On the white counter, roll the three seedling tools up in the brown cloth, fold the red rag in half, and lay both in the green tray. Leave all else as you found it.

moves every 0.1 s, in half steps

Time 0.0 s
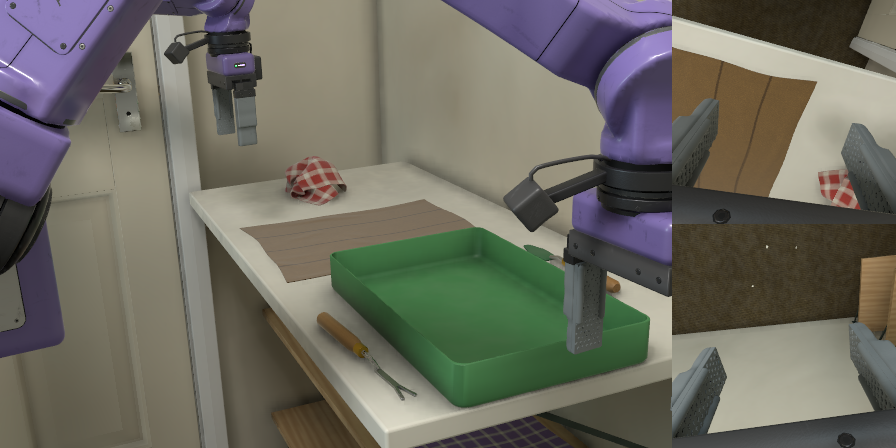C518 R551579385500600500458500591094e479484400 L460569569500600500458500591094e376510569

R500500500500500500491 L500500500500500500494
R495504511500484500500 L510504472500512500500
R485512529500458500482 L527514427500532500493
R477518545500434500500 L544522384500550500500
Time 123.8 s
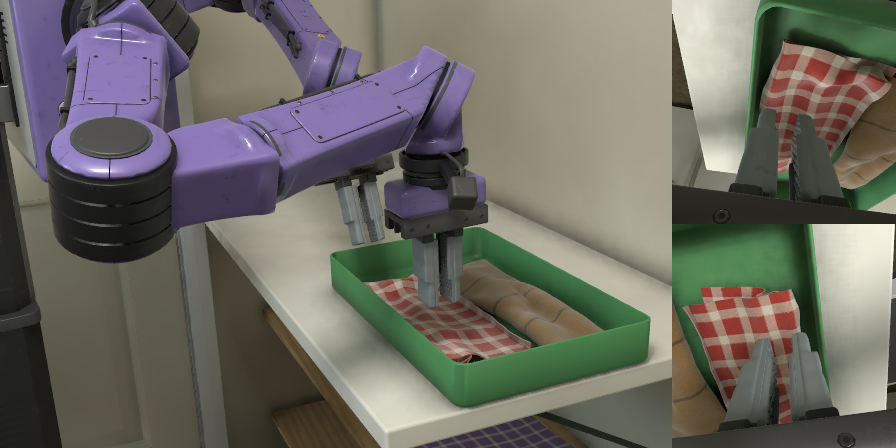C518 R524590453502600501406502465015e457542401 L508587497516592464593498536014e465508587

R495402482e504474493 L470402539513502506500
R491404466499500502540 L452414559524502511540
R485410450499500504531 L438426578531500515524e473424530
R484418441 L433436583533500516500e471430527
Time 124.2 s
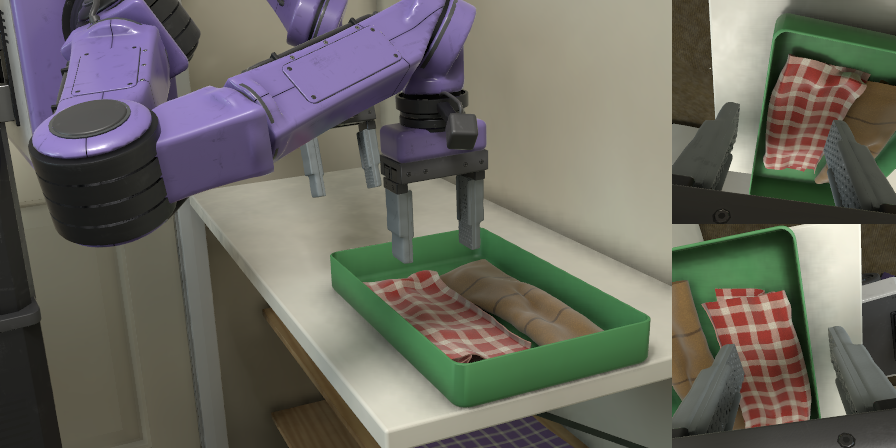C518 R523575447501600501406501465066e456539400 L501573506511596475593498536065e461496592

R487442451 L448456564525500513500
hold
hold
L496500505
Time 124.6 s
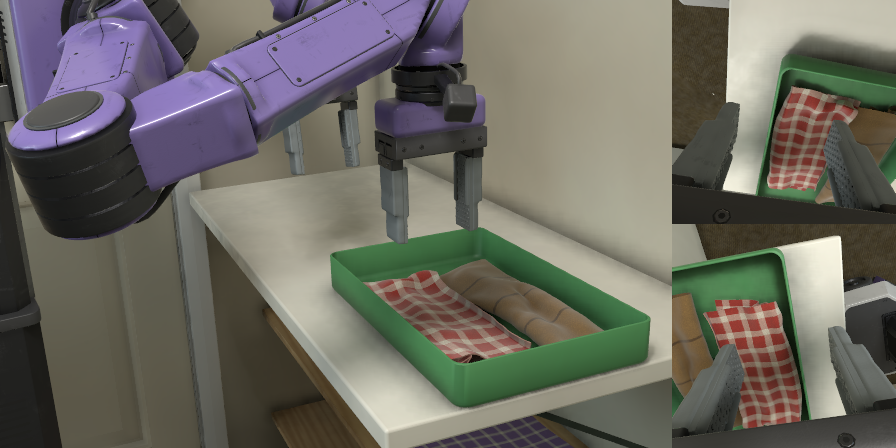C518 R522569442500600500406501465066e453537399 L495569512507598483594500535065e458490594

hold
hold
hold
hold
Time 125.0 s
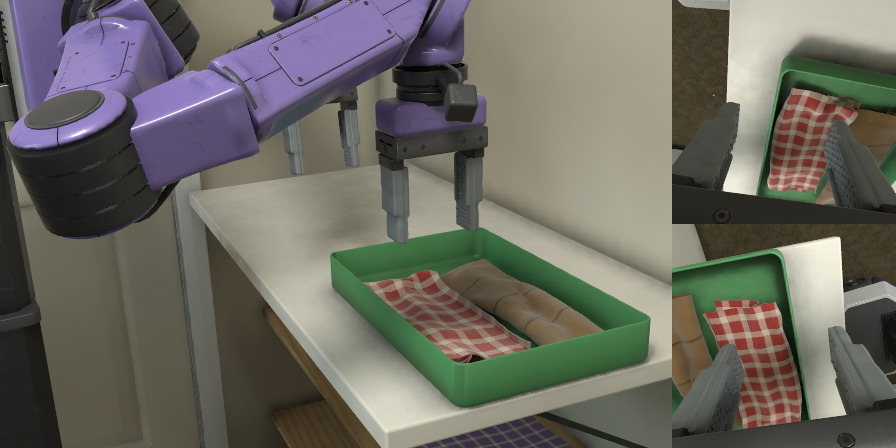C518 R522569442500600500406500465066e454537399 L495569512506598484594500535065e458490594

hold
hold
hold
hold
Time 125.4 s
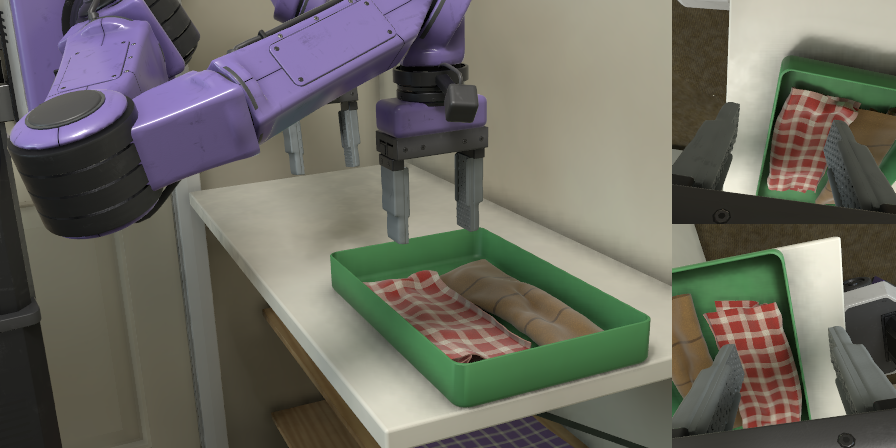C518 R522569442500600500406500465066e454537399 L495569512506598484594500535065e458490594

hold
hold
hold
hold
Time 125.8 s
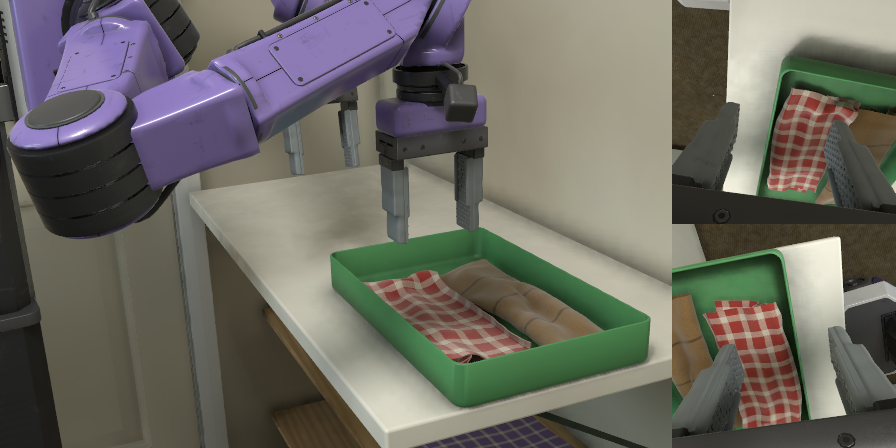C518 R522569442500600500406500465066e454537399 L495569512506598484594500535065e458490594

done
